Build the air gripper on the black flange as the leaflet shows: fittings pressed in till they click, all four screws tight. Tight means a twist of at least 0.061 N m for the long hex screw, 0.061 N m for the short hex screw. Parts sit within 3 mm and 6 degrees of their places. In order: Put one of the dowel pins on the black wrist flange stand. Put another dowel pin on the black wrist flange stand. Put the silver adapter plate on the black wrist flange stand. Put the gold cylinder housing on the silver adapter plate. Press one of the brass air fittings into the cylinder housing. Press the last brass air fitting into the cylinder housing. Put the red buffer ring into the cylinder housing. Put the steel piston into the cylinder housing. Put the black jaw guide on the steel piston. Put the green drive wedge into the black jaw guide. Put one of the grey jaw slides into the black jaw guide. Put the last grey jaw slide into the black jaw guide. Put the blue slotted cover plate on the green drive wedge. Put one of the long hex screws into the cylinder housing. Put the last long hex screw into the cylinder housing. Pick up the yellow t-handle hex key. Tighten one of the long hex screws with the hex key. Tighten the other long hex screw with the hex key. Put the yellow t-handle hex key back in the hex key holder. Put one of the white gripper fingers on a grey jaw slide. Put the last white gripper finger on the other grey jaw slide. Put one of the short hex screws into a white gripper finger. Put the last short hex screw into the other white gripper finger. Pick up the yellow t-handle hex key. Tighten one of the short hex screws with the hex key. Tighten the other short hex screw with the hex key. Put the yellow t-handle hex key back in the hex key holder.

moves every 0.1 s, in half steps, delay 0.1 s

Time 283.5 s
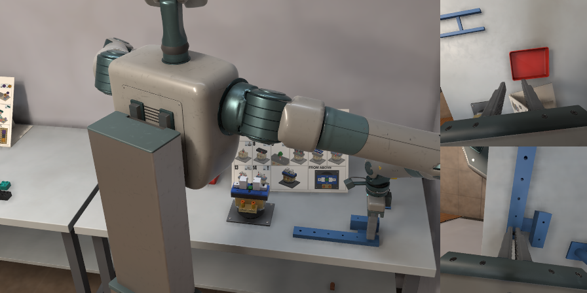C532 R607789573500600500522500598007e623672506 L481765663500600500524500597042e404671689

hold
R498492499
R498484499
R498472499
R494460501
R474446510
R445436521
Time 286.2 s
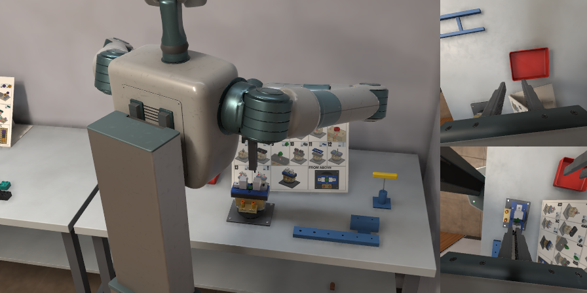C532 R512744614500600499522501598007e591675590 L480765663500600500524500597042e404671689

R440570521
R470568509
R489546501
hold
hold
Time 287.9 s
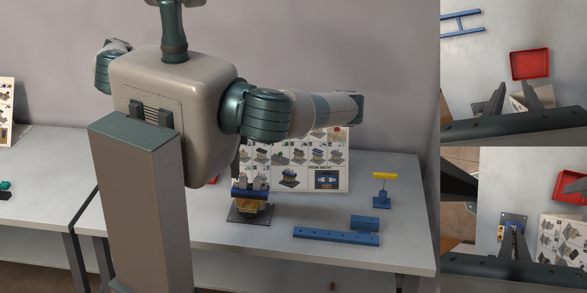C532 R503756618500600500522500598007e584684593 L480765663500600500524500597042e404671689

R499522494
R500520497
hold
hold
hold
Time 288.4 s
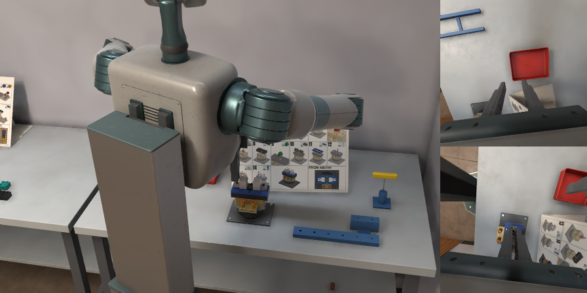C532 R503760618500600500522500598007e583686592 L480765663500600500524500597042e404671689

R501500496
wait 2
R500504497
R500508497
R500510497
R500510497
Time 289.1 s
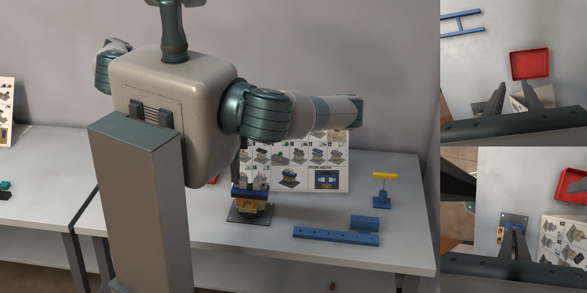C532 R503761618500600500522500598007e583687592 L480765663500600500524500597042e404671689

R501508498
R501508498
hold
hold
hold
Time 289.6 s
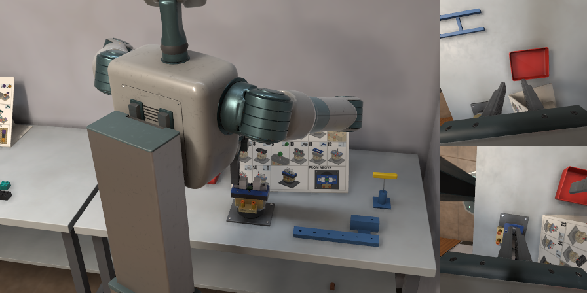C532 R503763618500600500522500598007e583687591 L480765663500600500524500597042e404671689

hold
R500498497501500498514
R500498497501500498513
hold
hold
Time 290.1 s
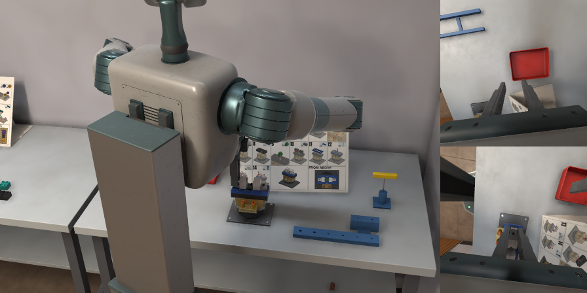C532 R503763618500600500522500598020e583687591 L480765663500600500524500597042e404671689

R501496496
R501490496
R501476496
R500460497
R521450499500510500500
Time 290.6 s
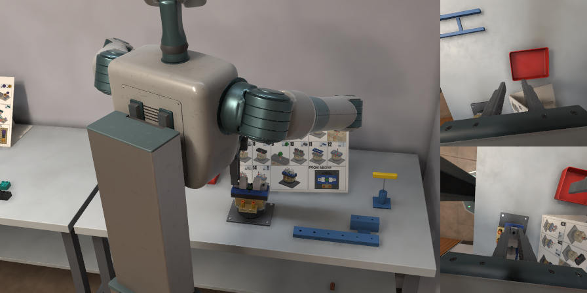C532 R503760618501600500522500598020e583686592 L480765663500600500524500597042e404671689

R556446501500524500500
R597456500500538500500
R627468501502546501500
R642482497499548502540
R650488501500550500540
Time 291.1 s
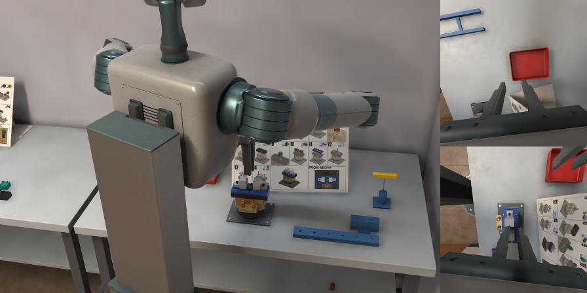C532 R520752619500600500544500590026e597680582 L480765663500600500524500597042e404671689

R651492502500550500540
R650492504500552500540
R648494502500550500534e570470402
R651494502501550498500
R651494502501550498500
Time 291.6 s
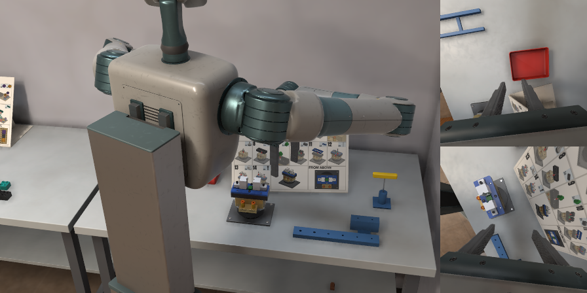C532 R550751620499600500572500570100e612675562 L480765663500600500524500597042e404671689

R652494501501552498500
R651492502501550498500
R651492502500550500500
R651492502500550500500
R651492502500550500500
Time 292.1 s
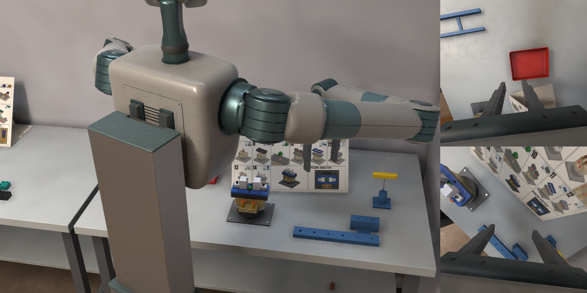C532 R580750621499600500591501541100e619671546 L480765663500600500524500597042e404671689

R650492501501550498500
R651492502501550498500
R650492501501550498500
R650492504501552498500
R644504502500552497500
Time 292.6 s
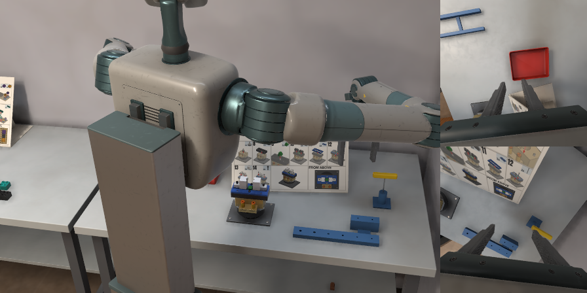C532 R610749621499600500600501508100e622669537 L481765663500600500524500597042e404671689

R636524503500550497500
R607542500500544497500e493512515
R568554500501536498500
R532548498501524498500
R510532497
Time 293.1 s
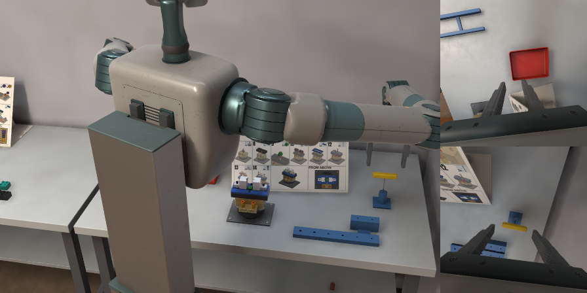C532 R630757622499600500598501478100e621671538 L481765663500600500524500597042e404671689

hold
hold
hold
hold
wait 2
R496498502
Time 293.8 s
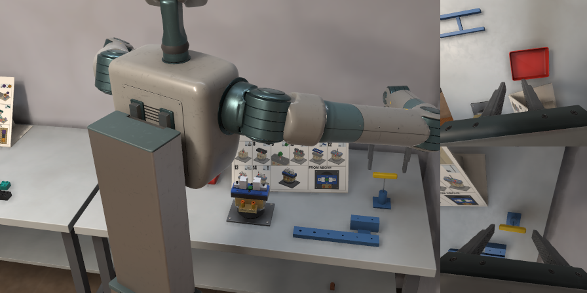C532 R630758622500600500597500477100e621672538 L481765663500600500524500597042e404671689

hold
hold
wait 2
R498508499502502497500
R497520498504502495500
R498544496
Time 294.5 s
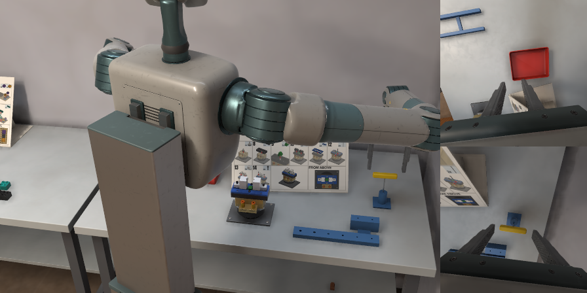C532 R630759622500600501597500477100e621672538 L481765663500600500524500597042e404671689

R498562496502500497500
R497578498
R498586499
R498588499
R500584497
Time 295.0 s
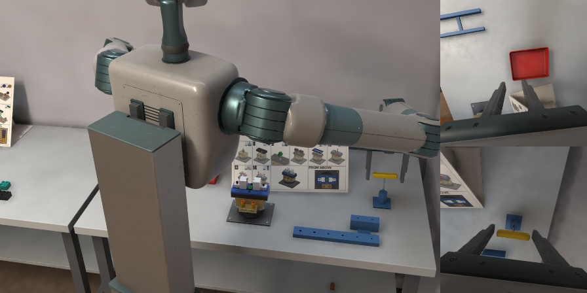C532 R629773622502600502597499476100e618680540 L481765663500600500524500597042e404671689

R497568498
R497550498
R498528499
hold
hold
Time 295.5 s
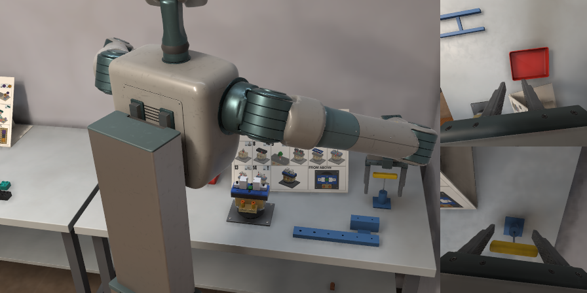C532 R629784622502600502597499476100e616685542 L481765663500600500524500597042e404671689

R500500497500500500460
R500498497500500500460
R500498497500500500460
R497498498500500500490
R497498498500500500490
R497498498500500500490
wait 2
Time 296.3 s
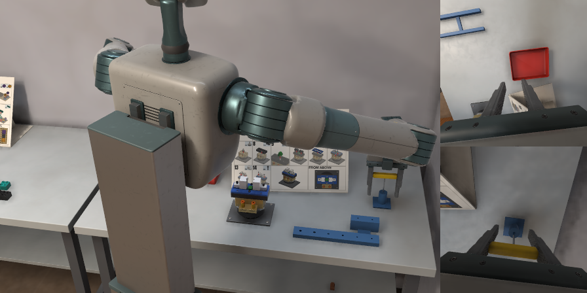C532 R629785622502600502597499476079e616685542 L481765663500600500524500597042e404671689

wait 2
R498484499499500502500
R498468499496500505500
R498448499
R498436499
R498430499
R494428498500494500500
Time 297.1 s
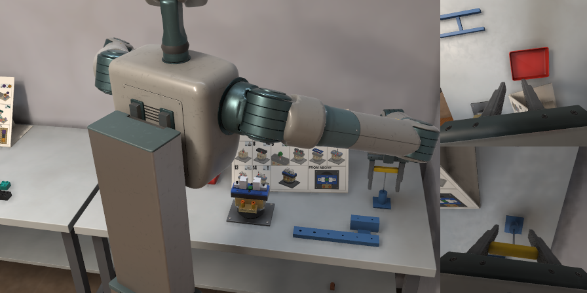C532 R629776622500600501597500476079e618681541 L480765663500600500524500597042e404671689

R472430496500458500500
R445436492500416500500
R412450489497378500500
R390462487497360500500e508472499
R376470486497350500500e505478507
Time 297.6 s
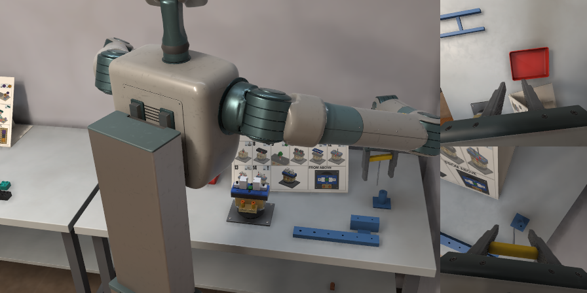C532 R616764621501600500592499540079e620674538 L481765662500600500524500597042e404671689

R370476487499348502500e503480512
R369478486499346502500e500484520
R367478484499346502500e497484526
R367478484499346502500e496482535
R367478484499346502500
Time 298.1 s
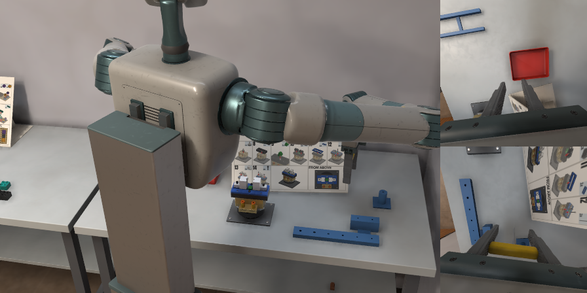C532 R593760619501600501521499598079e621670541 L481765663500600500524500597042e404671689

R369478486499346502500
R369478486499344502500
R369478486497344500500
R369478486498346499500
R369478486500346500500e471478582
